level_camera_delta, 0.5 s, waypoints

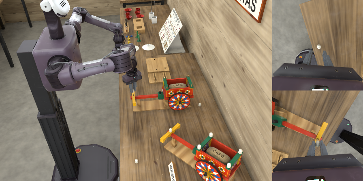R -73 1004 1281, 0 100 0, -83 0 -55, 15. L -176 1091 1743, 0 100 0, 96 0 -27, 35. Base. Camera 1153, -3 62 78, 100 5 0

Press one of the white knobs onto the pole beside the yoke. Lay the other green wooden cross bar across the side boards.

R500519499500500500485 L500500500 B500500500
